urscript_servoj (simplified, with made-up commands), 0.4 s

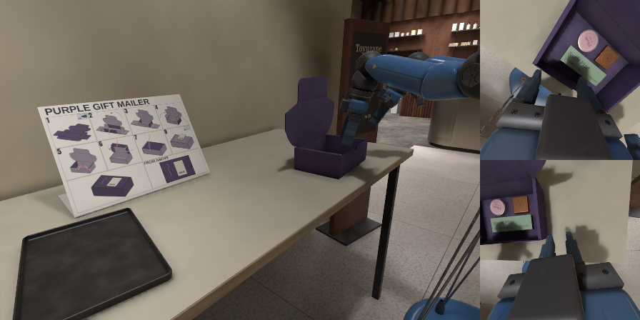R joints 6 -13 116 5 -75 -10, 458 -236 141, 48 4 -88, 7 -100 0, 24. L joints -33 10 91 -10 -94 57, 475 4 122, 20 8 -98, 42 -91 1, 71. Torso joints 781. Base. Camera 167 872 335, 63 -72 -31, -76 -65 -3
right: servoj([0.1019, -0.2236, 2.0203, 0.0888, -1.3062, -0.1770])
right: rq_move(189)
left: servoj([-0.5753, 0.1753, 1.5922, -0.1729, -1.6406, 0.9866])
left: rq_move(61)
set_torso([0.781])
set_base([0.000, 0.000, 0.0000])

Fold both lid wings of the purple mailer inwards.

right: servoj([0.0977, -0.2233, 2.0214, 0.0856, -1.3075, -0.1731])
left: servoj([-0.5721, 0.1742, 1.5929, -0.1715, -1.6398, 0.9839])
set_base([-0.011, -0.061, 0.1311])
